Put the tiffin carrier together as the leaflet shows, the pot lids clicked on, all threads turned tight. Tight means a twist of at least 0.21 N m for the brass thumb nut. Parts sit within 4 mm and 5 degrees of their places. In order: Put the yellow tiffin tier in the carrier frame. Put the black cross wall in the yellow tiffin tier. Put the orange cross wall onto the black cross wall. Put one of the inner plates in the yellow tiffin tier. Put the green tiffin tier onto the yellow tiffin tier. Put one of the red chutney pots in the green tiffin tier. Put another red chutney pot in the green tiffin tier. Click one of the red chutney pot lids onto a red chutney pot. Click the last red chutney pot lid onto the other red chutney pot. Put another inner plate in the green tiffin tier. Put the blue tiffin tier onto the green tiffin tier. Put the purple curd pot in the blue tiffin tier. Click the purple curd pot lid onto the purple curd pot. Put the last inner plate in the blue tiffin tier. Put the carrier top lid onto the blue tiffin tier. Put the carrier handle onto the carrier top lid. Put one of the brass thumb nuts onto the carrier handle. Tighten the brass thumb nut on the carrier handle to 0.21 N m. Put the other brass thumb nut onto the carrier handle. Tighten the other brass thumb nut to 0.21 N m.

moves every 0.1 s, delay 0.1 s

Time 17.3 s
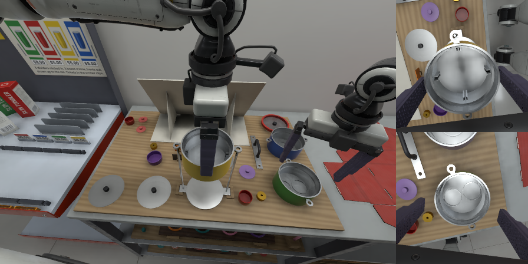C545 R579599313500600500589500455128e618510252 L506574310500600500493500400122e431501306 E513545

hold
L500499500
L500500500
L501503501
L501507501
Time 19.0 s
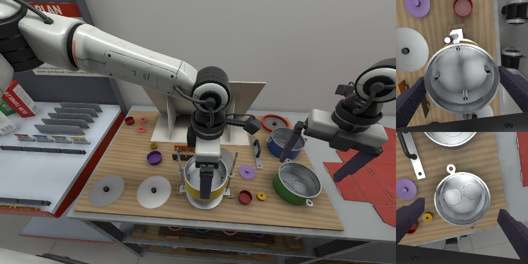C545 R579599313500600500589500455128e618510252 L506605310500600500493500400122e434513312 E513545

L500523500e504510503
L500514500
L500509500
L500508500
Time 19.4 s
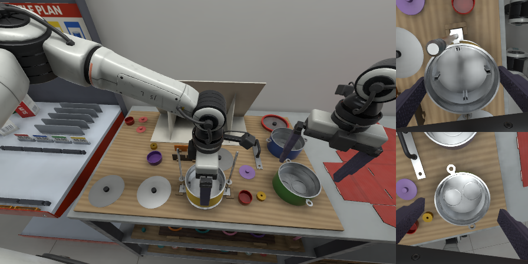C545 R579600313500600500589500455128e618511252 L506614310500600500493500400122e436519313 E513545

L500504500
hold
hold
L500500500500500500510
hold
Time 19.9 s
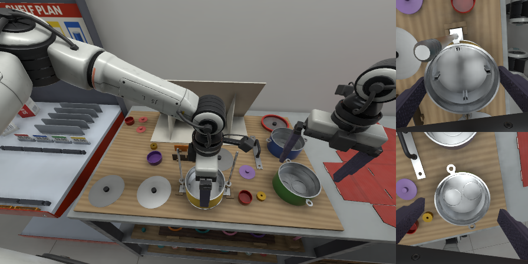C545 R579600313500600500589500455128e618511252 L506616310500600500493500400122e436520314 E513545

hold
hold
L500494500
L500484500
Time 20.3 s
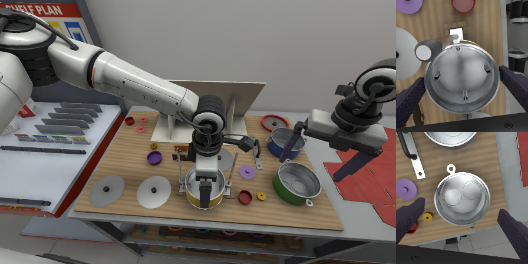C545 R579600313500600500589500455128e618511252 L506616311500600500493500400128e436520314 E513545

L499470502
L496459506
L494453514
L490455523
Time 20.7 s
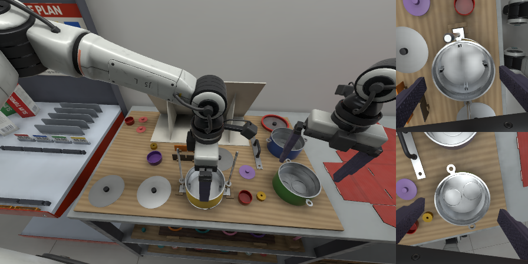C545 R579600313500600500589500455128e618511252 L505604312500600500493500400128e433515312 E513545

L486460530
L483466537e486490494
L481472541e490493495
L481479543e493497497
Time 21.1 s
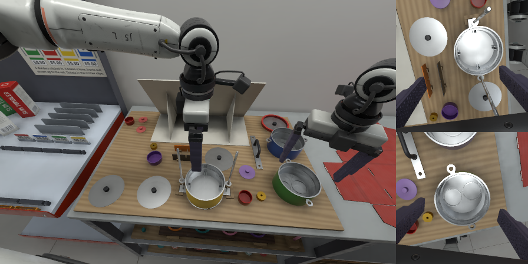C545 R579600313500600500589500455128e618511252 L500586324500600500493500400128e426509309 E513545

L484498537
L490526523
L495547511
L499552504
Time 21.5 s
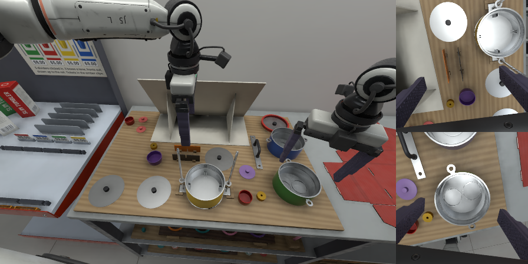C545 R579599313500600500589500455128e618510252 L493586339500600499493499400128e424511310 E513545

L500547500
L500536499
L500522500
hold
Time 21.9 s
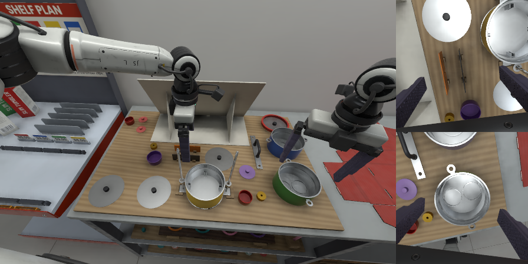C545 R579599313500600500589500455128e618510252 L492605340500600500493500400128e425520312 E513545

L500501500
hold
hold
L500500500500501500460
L500500500500501500460
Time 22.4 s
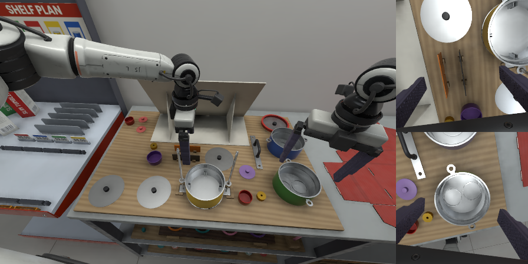C545 R579599313500600500589500455128e618510252 L492608340500600500493500400128e425522312 E513545

L500500500500500500460
L500500500500500500460
L500500500500500500460
L500500500500500500460
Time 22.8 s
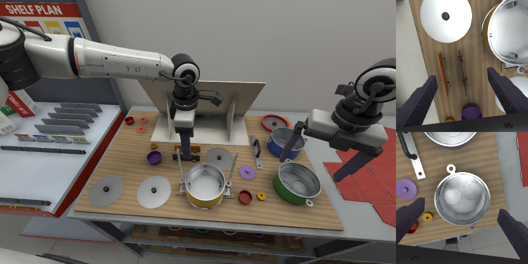C545 R579599313500600500589500455128e618510252 L492608340500600500492500400080e425522312 E513545

L500500500500500500460
L500500500500500500474
hold
hold
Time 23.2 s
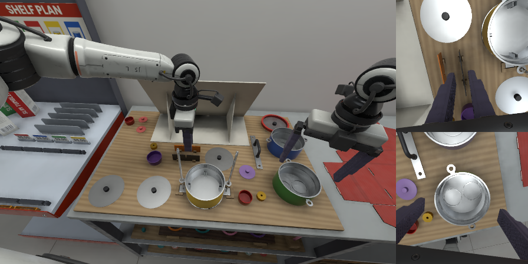C545 R579599313500600500589500455128e618510252 L492608340500600500493500400023e425522312 E513545

L500504500
L501512500
L501519500
L500523500e504508502
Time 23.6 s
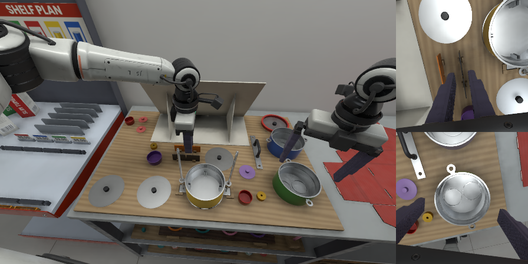C545 R579599313500600500589500455128e618510252 L493611340500600500492500400023e425523313 E513545

L500522500
L500517500
L500513500
L500511500
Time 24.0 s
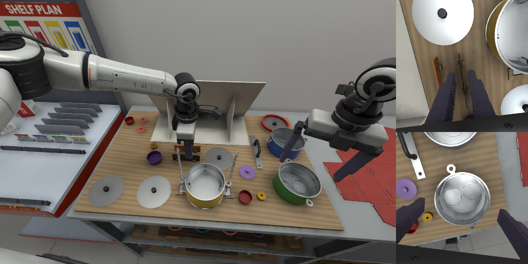C545 R579599313500600500589500455128e618510252 L493619340500600500493500400023e427526314 E513545

L500508500
hold
L500501500
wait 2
L500500500500500500478
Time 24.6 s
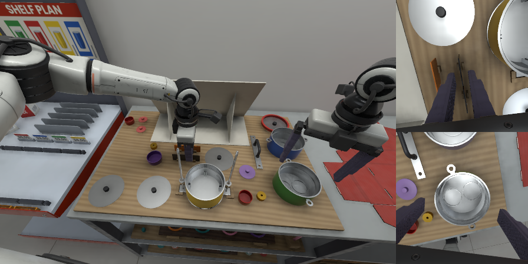C545 R579599313500600500589500455128e618510252 L493622340500600500493500400023e427528314 E513545

hold
hold
hold
hold
hold
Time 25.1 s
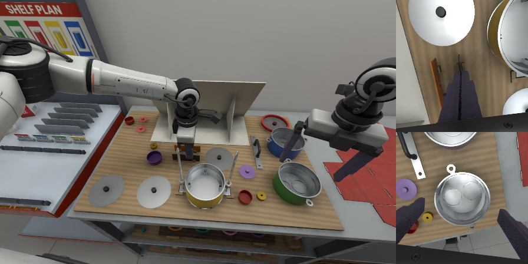C545 R579599313500600500589500455128e618510252 L493622340500600500493500400001e427528314 E513545

L500496500
L500488500
L501477499
L503467496
L507463488
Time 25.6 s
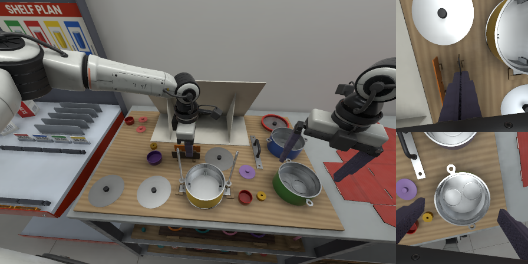C545 R579599313500600500589500455128e618510252 L493617340500600500493500400001e427526313 E513545

L512465477
L518473467e507480497
L522484461e512483498
L523492458
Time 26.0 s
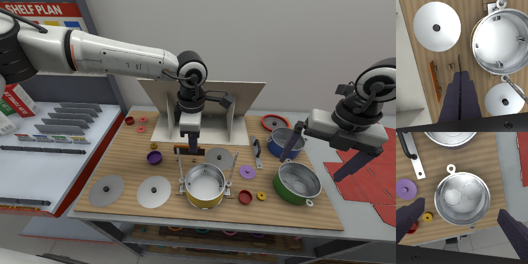C545 R579599313500600500589500455128e618510252 L498603331500600501493501400001e427517312 E513545

L524496458
L520500464
L513504476
L507505488
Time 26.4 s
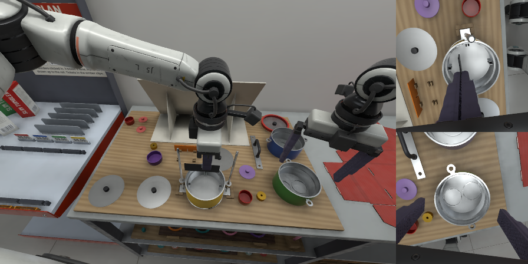C545 R579599313500600500589500455128e618510253 L507601314500600501493501400001e435513312 E513545

hold
hold
L500500500
hold
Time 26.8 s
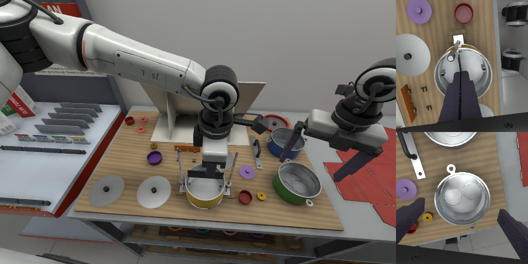C545 R579599313500600500589500455128e618510252 L509602310500600500493500400001e437514312 E513545

L500503500
L500509500
L500513500
L500514500
L500513500
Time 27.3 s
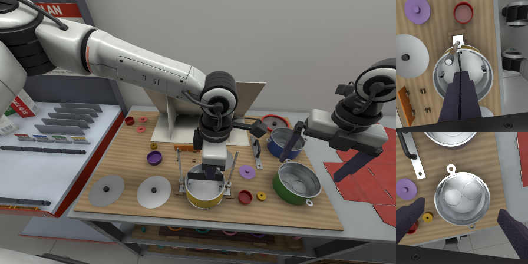C545 R579599313500600500589500455128e618510252 L509606310500600500493500400001e438516313 E513545

L500512500
L500511500
L500511500
L500511500
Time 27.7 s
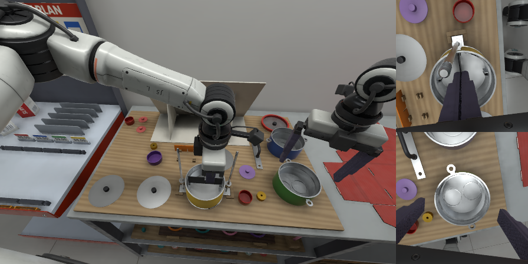C545 R579599313500600500589500455128e618510252 L509611310500600500493500400001e438518313 E513545

L500511500
L500511500
L500511500
L500511500
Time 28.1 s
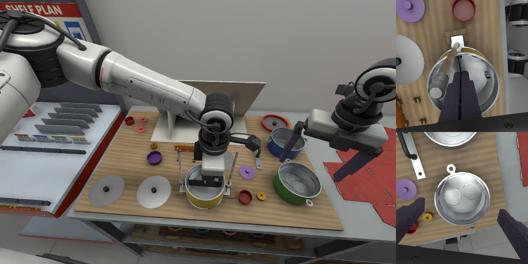C545 R579599313500600500589500455128e618510252 L509615310500600500493500400001e439521314 E513545

L500510500
L500508500
hold
hold
